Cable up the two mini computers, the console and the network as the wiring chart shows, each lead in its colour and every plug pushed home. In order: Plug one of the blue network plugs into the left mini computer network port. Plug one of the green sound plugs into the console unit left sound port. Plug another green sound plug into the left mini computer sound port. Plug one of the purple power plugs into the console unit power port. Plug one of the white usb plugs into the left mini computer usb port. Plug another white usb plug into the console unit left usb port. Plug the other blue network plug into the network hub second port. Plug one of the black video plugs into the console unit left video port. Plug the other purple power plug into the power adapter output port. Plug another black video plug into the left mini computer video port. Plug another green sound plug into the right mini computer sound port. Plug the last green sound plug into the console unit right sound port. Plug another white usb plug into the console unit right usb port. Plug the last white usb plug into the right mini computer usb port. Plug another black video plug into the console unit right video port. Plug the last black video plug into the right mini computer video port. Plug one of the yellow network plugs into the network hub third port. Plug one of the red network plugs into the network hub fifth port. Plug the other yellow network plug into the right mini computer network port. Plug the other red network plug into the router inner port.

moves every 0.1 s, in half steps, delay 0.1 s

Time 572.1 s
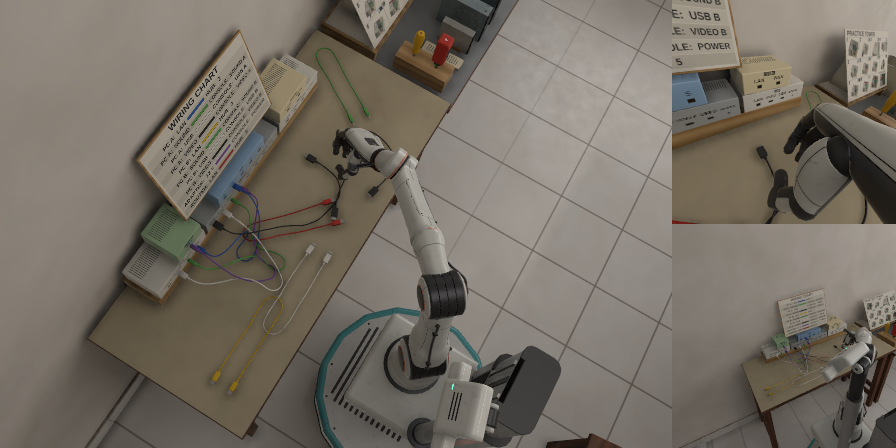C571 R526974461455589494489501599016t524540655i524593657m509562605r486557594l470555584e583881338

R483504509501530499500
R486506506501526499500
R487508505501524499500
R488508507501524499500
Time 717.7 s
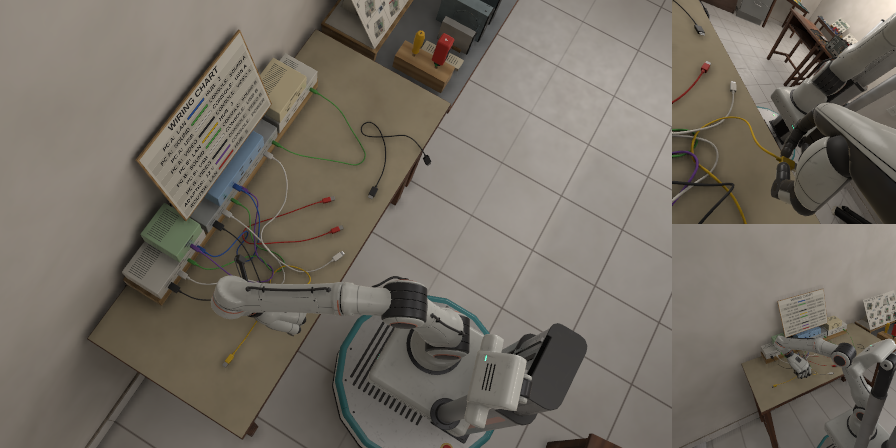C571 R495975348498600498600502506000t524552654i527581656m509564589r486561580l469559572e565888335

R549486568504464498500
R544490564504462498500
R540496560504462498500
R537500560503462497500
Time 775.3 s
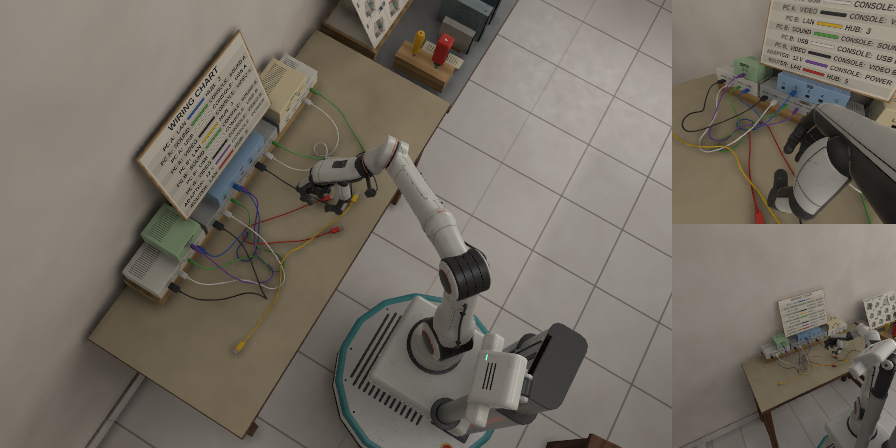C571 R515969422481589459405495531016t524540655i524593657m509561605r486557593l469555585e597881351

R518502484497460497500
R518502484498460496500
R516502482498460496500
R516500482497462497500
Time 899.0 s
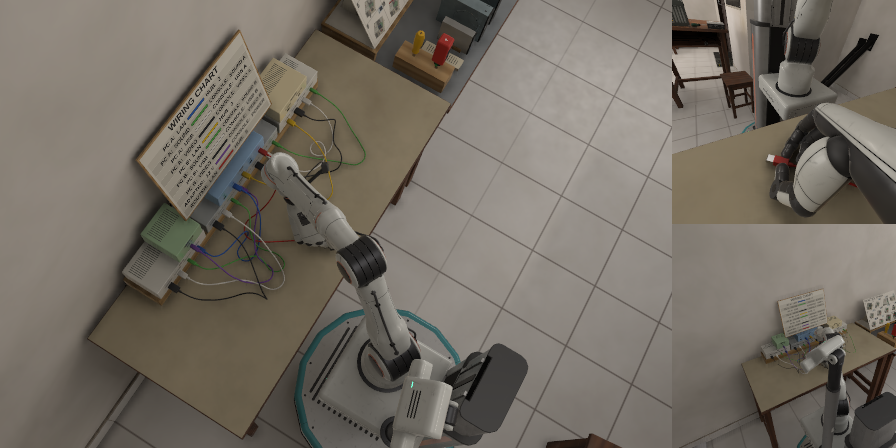C571 R527996414544589511524500403000t525549653i526580656m510562598r486557587l470557578e539895361

Rm500500496r500501496l500501497
Rm500500496r500501496l500501497
Rm500501496l500501497
Rr499502498
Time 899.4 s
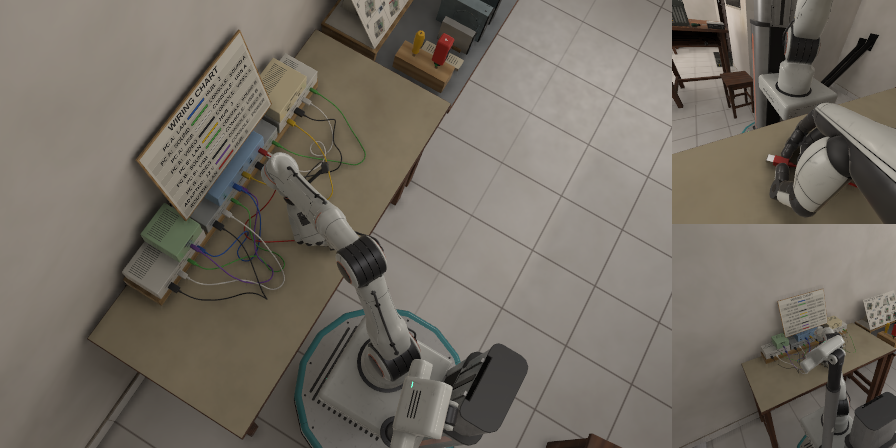C571 R527996414544589511524500403000t525549654i526580656m510562593r486558582l470558574e539895361

Rm500502498r499502498l500501499
R501496499t501510497i502491496
R500478500500492500500t501513495i503488494r500502499
R500458506500482500500t501511495i502489494
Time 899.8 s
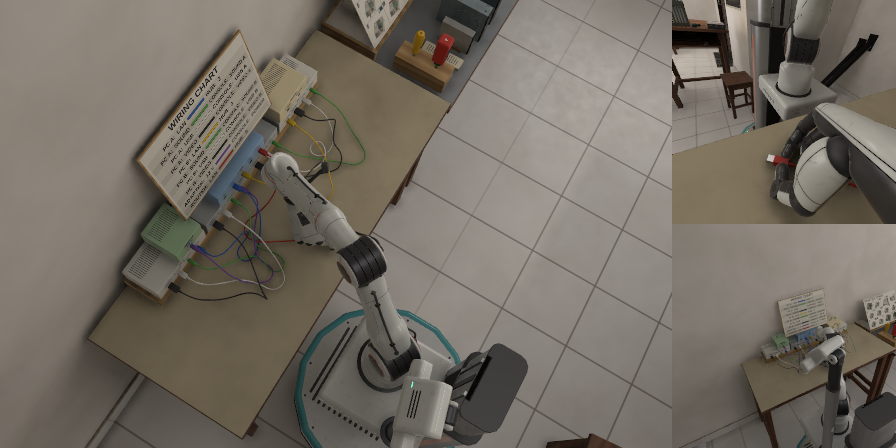C571 R528996414544589511525500403001t525550654i526580656m510564589r486560580l469560572e539895361

R498448517500474500500t500509496i501490495
R495448531500468500500t501511495i501488494
R493454540500466500500t501512494i502487493
R493458543500464497500t502513494
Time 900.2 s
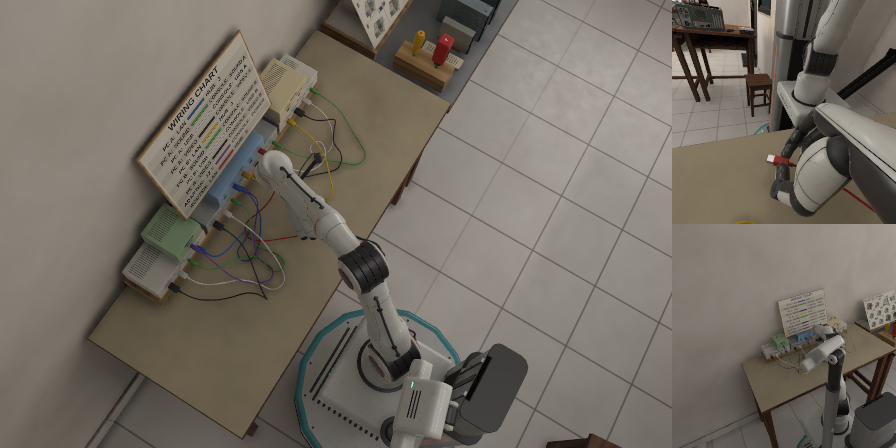C571 R526985419540590520545500411000t525550654i526580656m510564589r486561580l469560572e540892357

R494464544500464497500
R496468545501464499500
R497472547501464499500
R497478544501464499500
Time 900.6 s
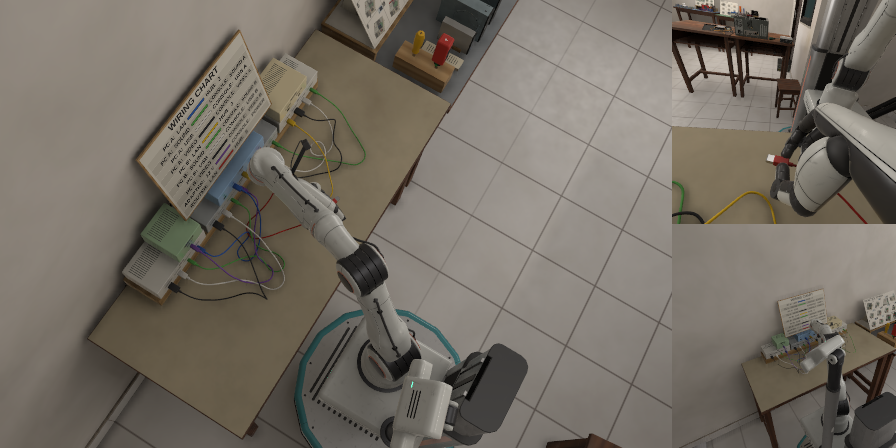C571 R525978430533590530567500426000t525550654i526580656m510564589r486561580l469560572e539891355

R499482545503464500500
R499482545503464500500
R500482544503464500500
R499484542503466500500
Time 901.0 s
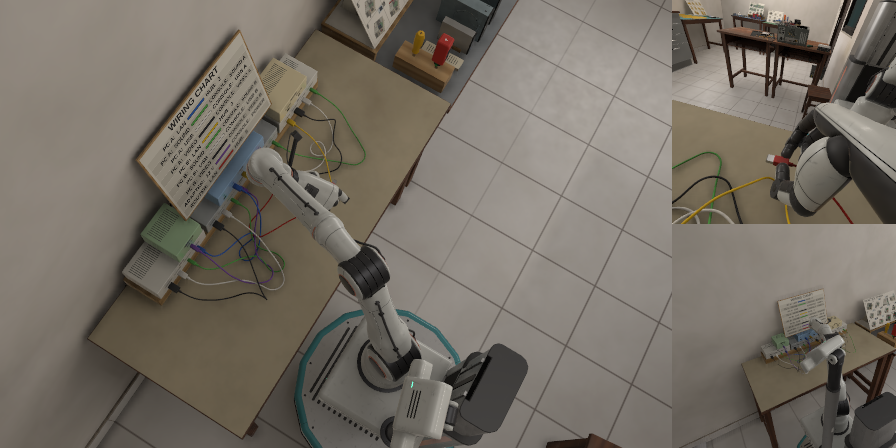C571 R523974440524590537584499446000t525550654i526580656m510564589r486561580l469560572e540890354

R500484541503468500500
R501486534501472499500
R502490518500482500500
R502496507501494501500t501511495i502488493m500500499
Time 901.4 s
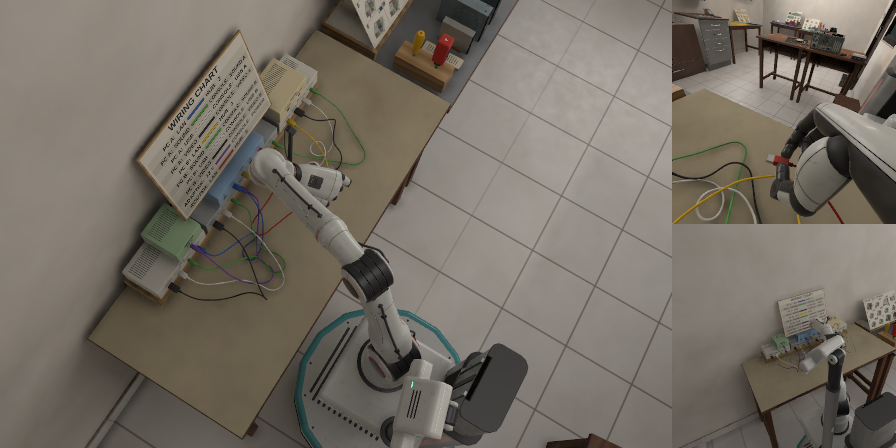C571 R522971449516589542594499466000t525550654i526580656m510564589r486561580l469560572e542889351

Rt501510496i502489494r499500499
Rt500505498i501493497l500500499
Ri501494497
R503498503500498500500
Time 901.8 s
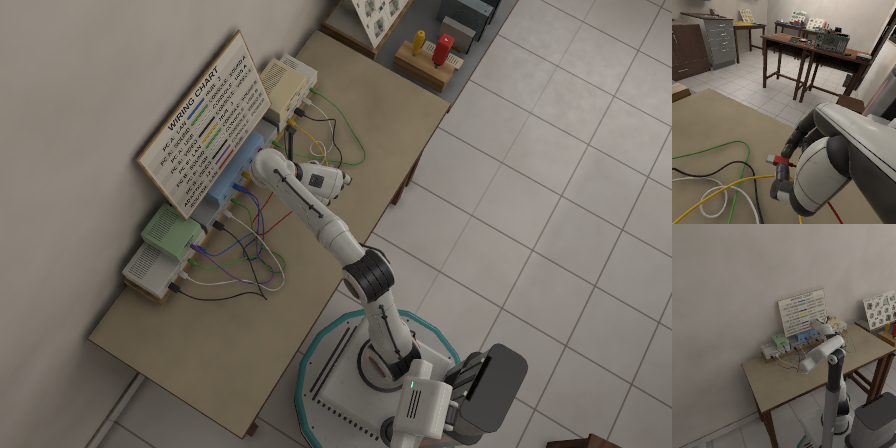C571 R522971450515589543594500467001t525550654i526580656m510564588r485561579l468560572e542888351

R504496507500496500500l501500500
R506496508500496500500
R506496508500496500500
R505498510501496501500
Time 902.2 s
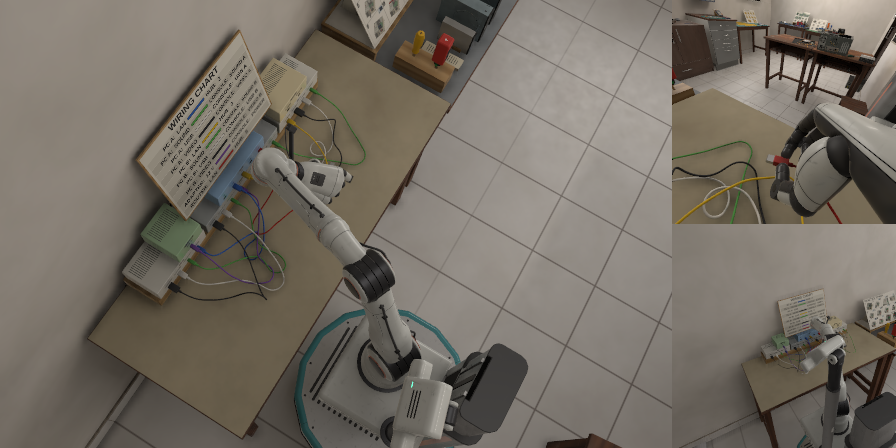C571 R523971451514589543595499470001t525550654i526580656m510564588r485561579l469560572e542888351

R505498510501496501500
R505496510500496500500
R505496510500496500500
R505498510500494500500
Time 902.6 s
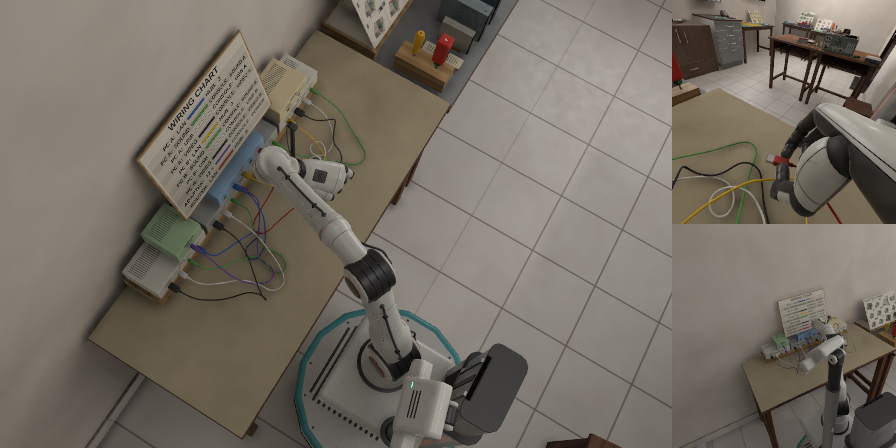C571 R524970454513589543596500472001t525550654i526580656m510564588r485561579l469560572e543888351

R506498508
R506496508501496499500
R505496510503496500500
R505496510501496501500
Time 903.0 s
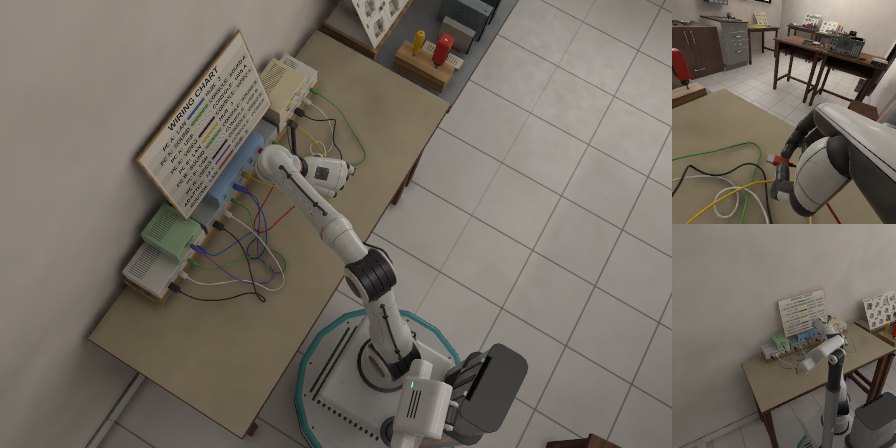C571 R524970456512589544597499476001t525550654i526580656m510564588r485561579l469560572e543888351

R506496508500496500500
R506496508500496500500
R505498510500496500500
R505498510500494500500
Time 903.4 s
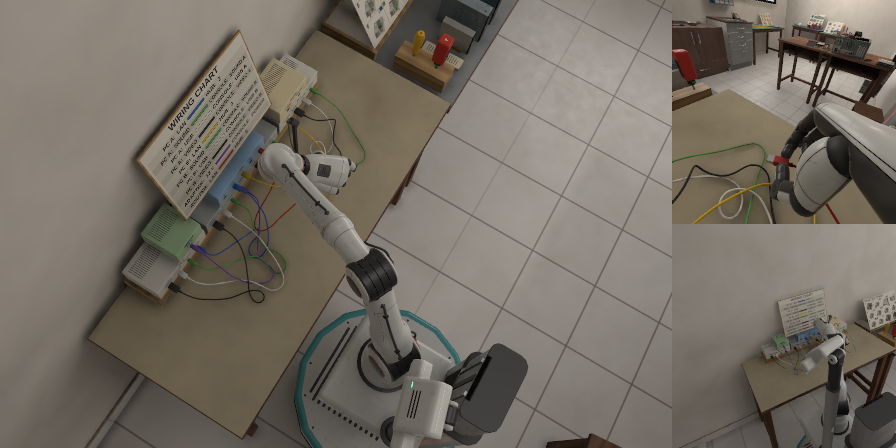C571 R525970458510589544598500478001t525550654i526580656m510564588r485561579l469560572e544888352

R505496510
R505496510501496501500
R505496510501496501500
R506496508500496500500
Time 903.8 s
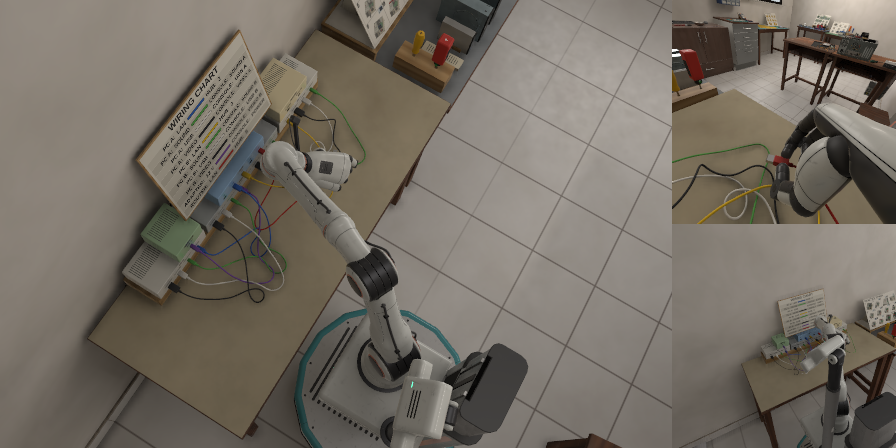C571 R525970461508589545598500482001t525550654i526580656m510564588r485561579l469560572e544888352

R507496510500496500500
R506498511500494500500
R505496510
R503496508501496499500
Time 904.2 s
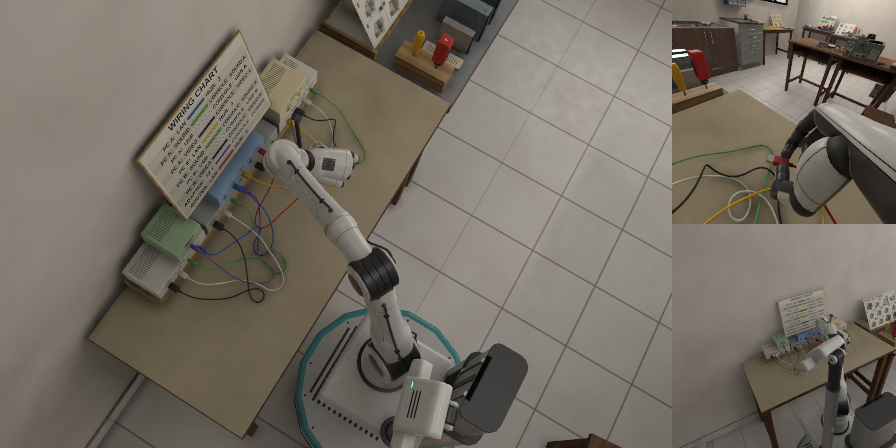C571 R526969463507589545599500485001t525550654i526580656m510564588r485561579l469560572e545888352

R505496510503496500500
R506498508501496501500
R506496508500494500500
R505496510
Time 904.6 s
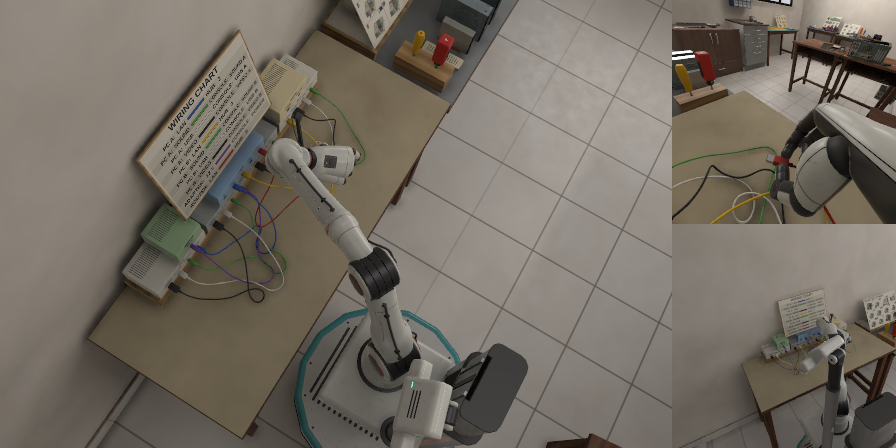C571 R527969466505589545599500488001t525550654i526580656m510564588r485561579l469560572e545888352

R505496510500496500500
R506498511501496501500
R507496510501496501500
R506496508500496500500
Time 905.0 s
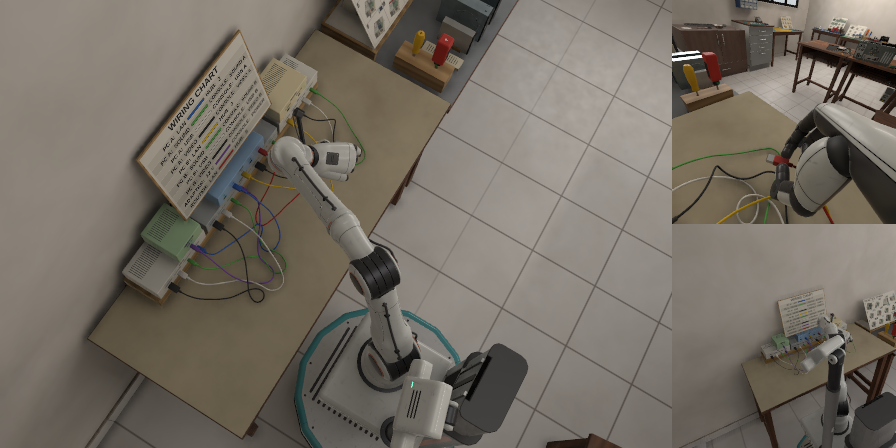C571 R528969468504589546600500491001t525550654i526580656m510564588r485561579l469560572e546888353

R503496508500494500500
R505498510
R505498510500496500500
R505496510500496500500
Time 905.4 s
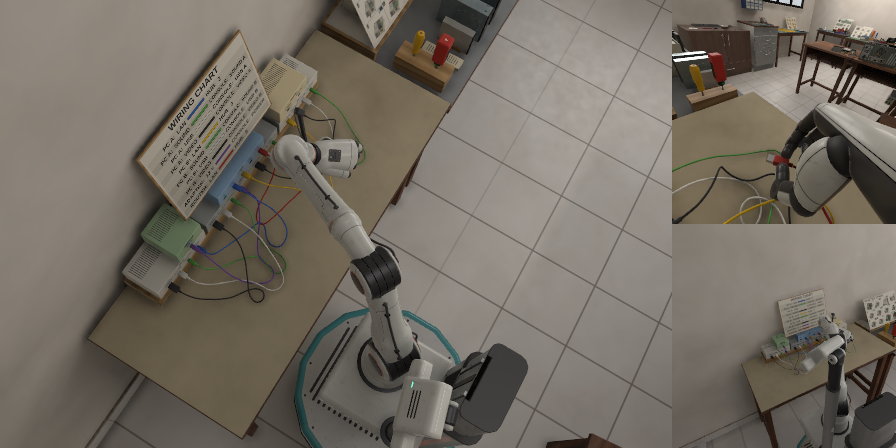C571 R528968470503589546600500494001t525550654i526580656m510564588r485561579l469560572e546888353

R506496508501496501500
R506496508501496501500
R506498508500496500500t501505498
R505496510500494500500
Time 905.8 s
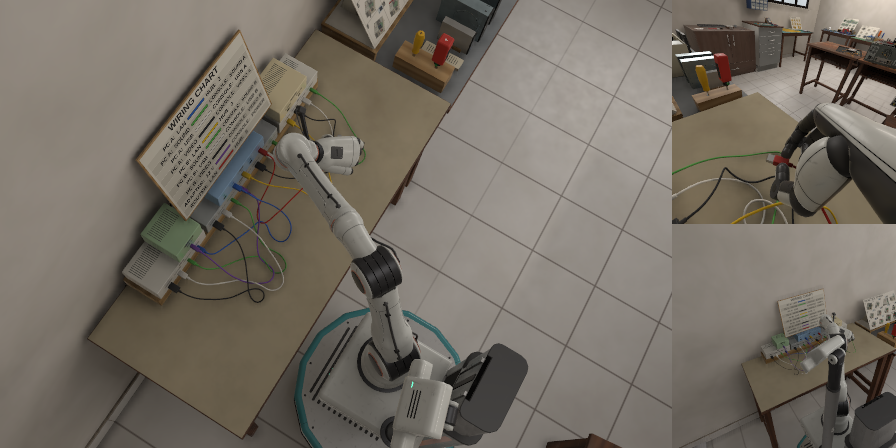C571 R529968473501589546600500497001t525550654i526580656m510564588r485561579l469560572e547888353

R505496510500494500500
R505496510500496500500
R505498510500496500500
R503498506
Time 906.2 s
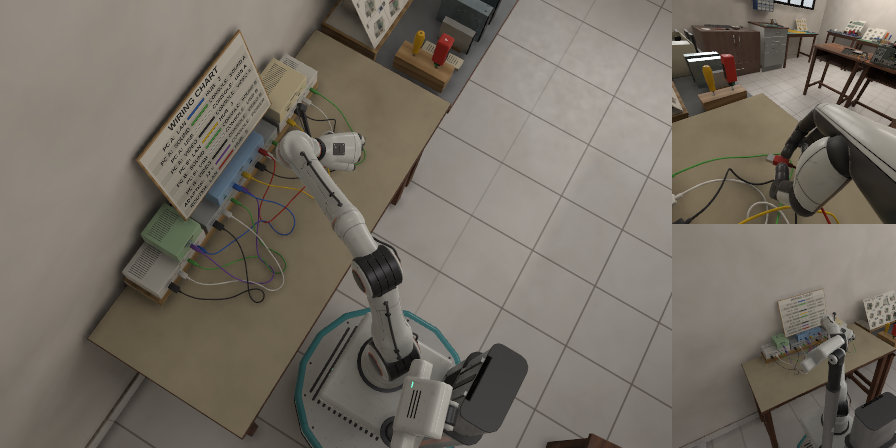C571 R530968475500589545600500501001t526550654i526580656m510564588r485561579l469560572e547888354

hold
hold
hold
hold
R493496504501486499500
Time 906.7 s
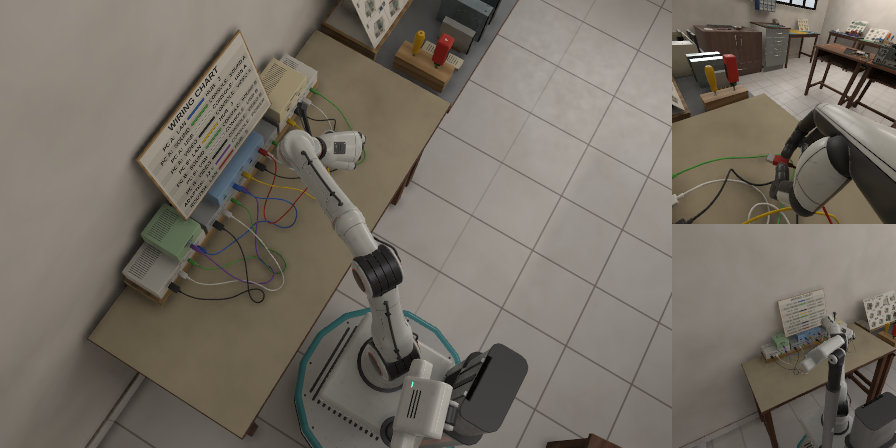C571 R530968476499589545600500502001t525550654i526580656m510564588r485561579l469560572e547888354

R483494512501472499500
R478490512500466500500t500506498i501493497
R478490512500464500500t500508497i501492496
R479490513501464499500t500509496i502491495
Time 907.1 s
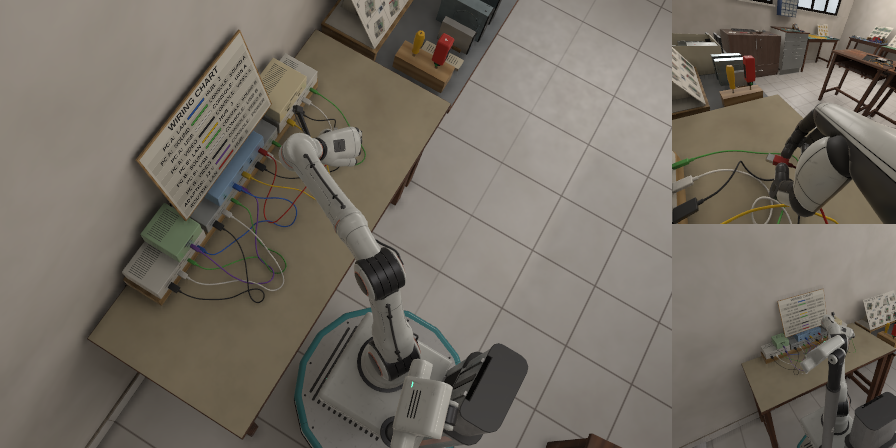C571 R526967478492589545598499518001t525550654i526580656m510564588r485561579l469560572e549887351

R479490513503464500500t501511495i502489494
R476490513503464500500t501512495i502488494
R476490513503466500500t501514494i503487493
R475492515501464499500
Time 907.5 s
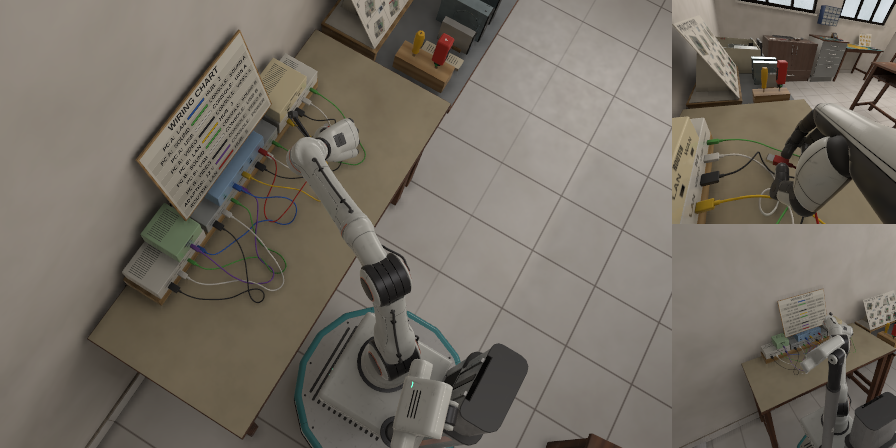C571 R520966481482589542590498544001t525550654i526579656m510564588r485561579l469560572e552885348

R474494516500464500500
R470496521501464501500
R465498522501466501500
R465500522501468501500
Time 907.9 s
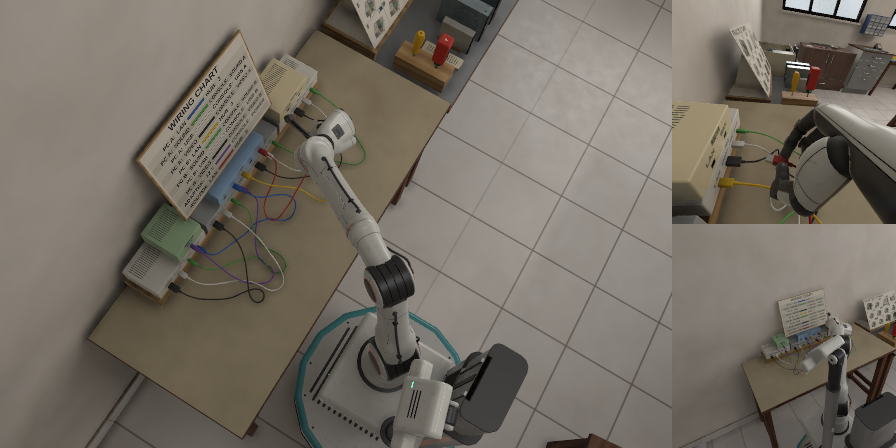C571 R514965485472589535575497566000t525550654i527580656m510564588r485561579l469560572e554884347

R467498521501470501500
R479498513503480503500
hold
hold
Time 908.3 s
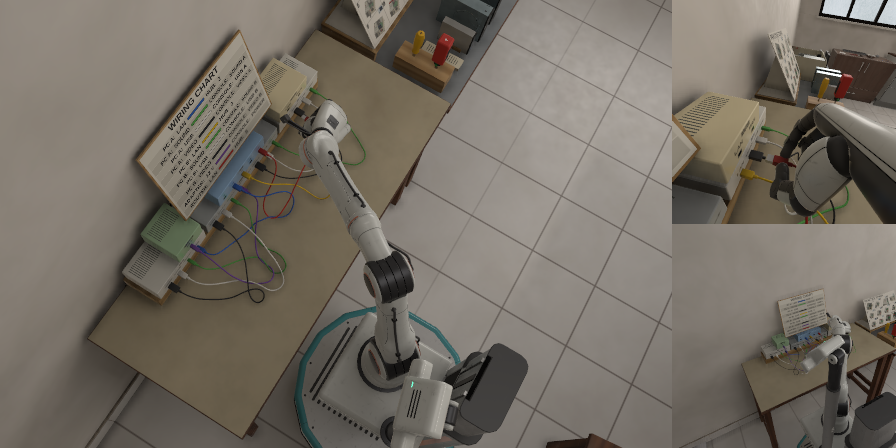C571 R506966489466589529560497580000t525550654i527580656m510564588r485561579l469560572e554885350

Rt501509496i500490494
Rt501505498i500494497
hold
hold
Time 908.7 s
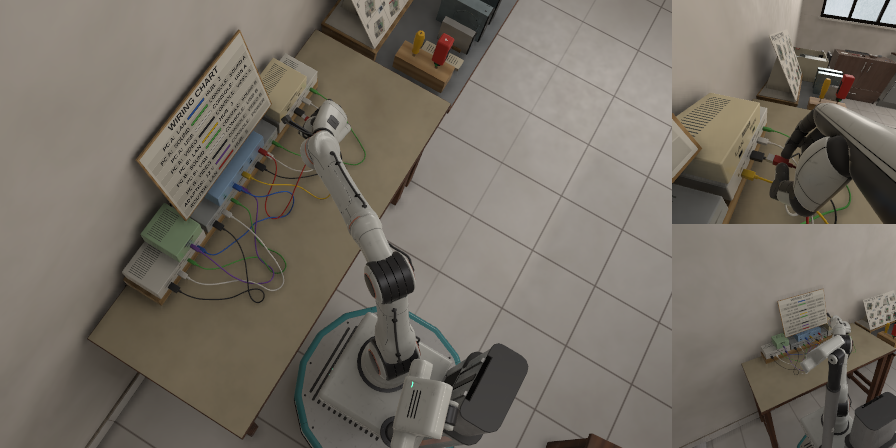C571 R507966489465589530560497580001t526550654i526580656m510564588r485561579l469560572e554885349

Rt500506498
hold
hold
hold
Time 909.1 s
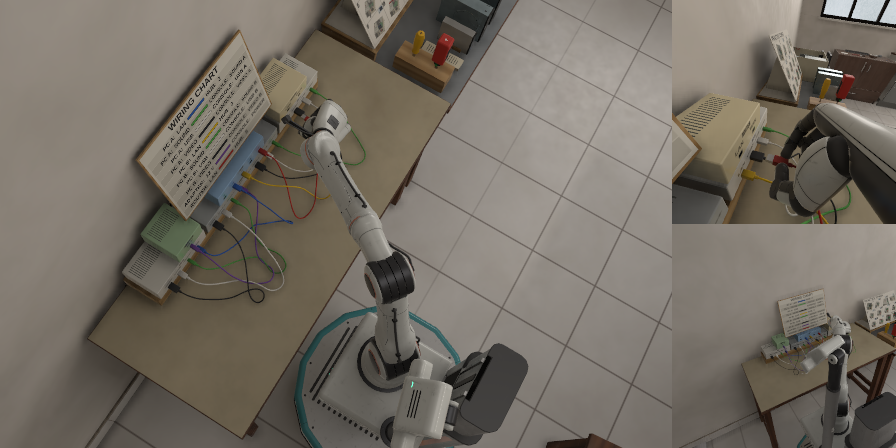C571 R507966489465589530560497580001t526549654i526580656m510564588r485561579l469560572e554885349

hold
hold
hold
R489500503499498499500
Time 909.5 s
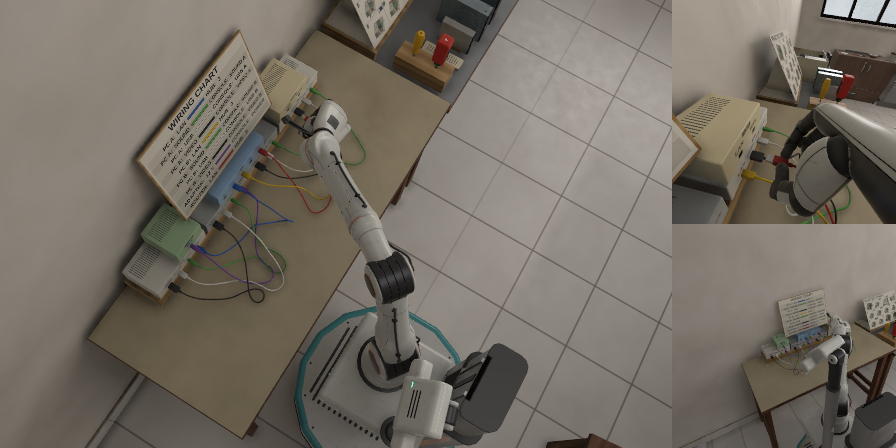C571 R507966489465589530560497580001t525549654i526580656m510564588r485561579l469560572e554885349

R478500509
R471500514499498499500
R471498514499498499500
R472498512499498499500
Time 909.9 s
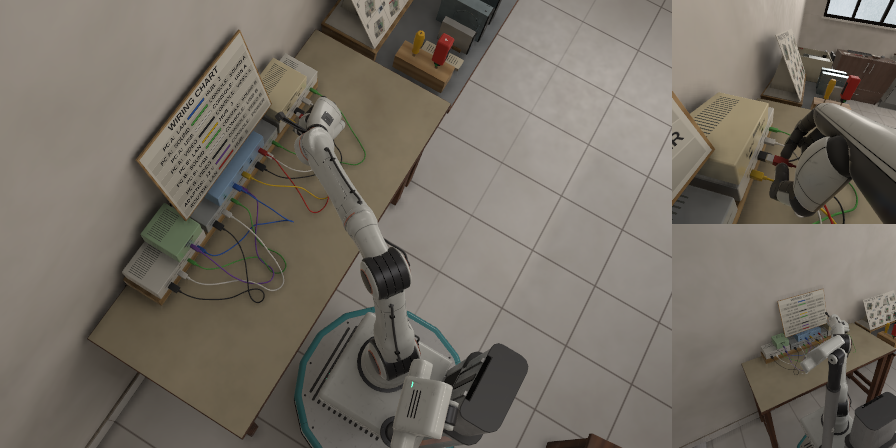C571 R502966491465590528559497581001t525549654i526580656m510564588r485561579l469560572e552886352

R478498509t501507497i501493496
R488498507t501509496i501492495
R493498504t500506498i500494497
R497498500
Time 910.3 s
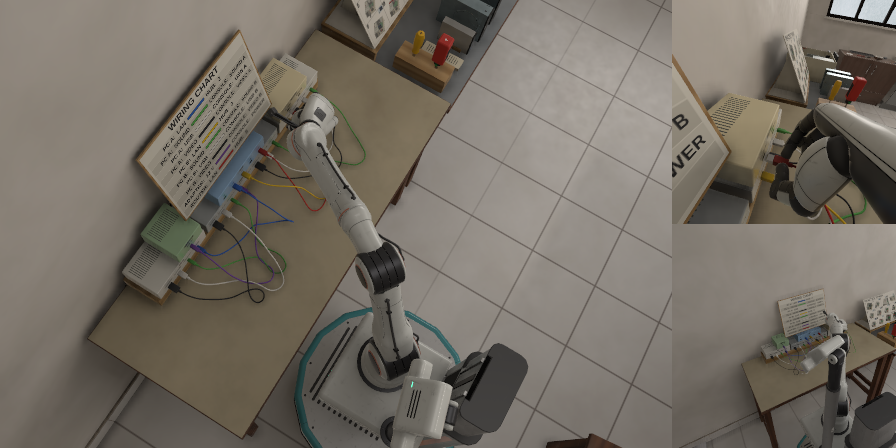C571 R497966494466590527558497581001t525550654i526580656m510564588r485561579l469560572e549889356

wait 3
R501498499
hold
R500498500
R497498503
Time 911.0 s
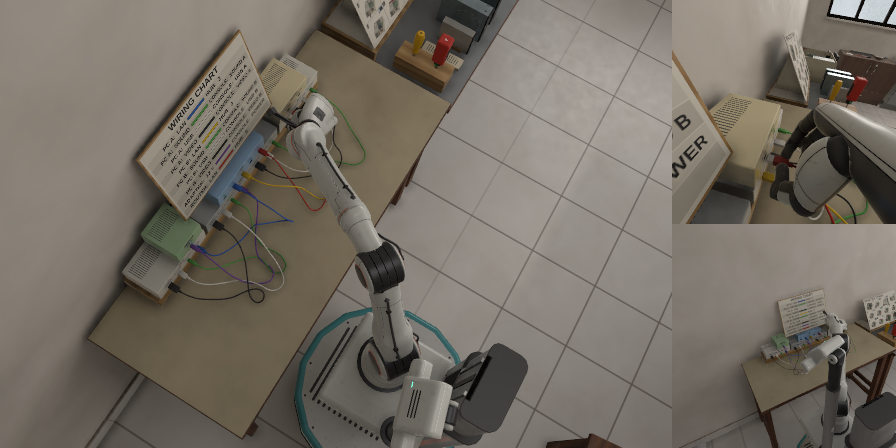C571 R497966494466590527558497581001t525549654i526580656m510564588r485561579l469560572e549889356

R494498503
R496496502
R496496502
R494498500
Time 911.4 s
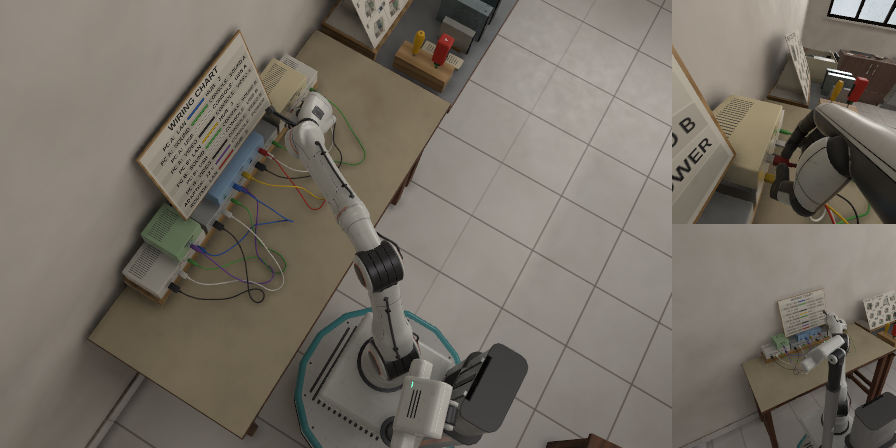C571 R496966495466590527558497581001t525549654i526580656m510564588r485561579l469560572e548889357

R494500500t501507497
Rt502508497i502492496
Rt502509496i502491495
Rt502511495i502489494
